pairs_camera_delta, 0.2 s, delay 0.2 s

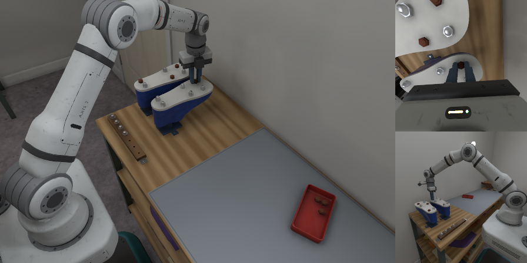R -9 -199 1087, -2 69 73, 92 -27 27, 16. Base. Camera 810, 2 -69 -73

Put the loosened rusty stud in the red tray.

position x=+0 y=-1 z=+0 rotation rx=+0.7 ry=-23.0 rz=-24.8 grip=-16 | base forward=+0 left=+0 turn_left=+0.0
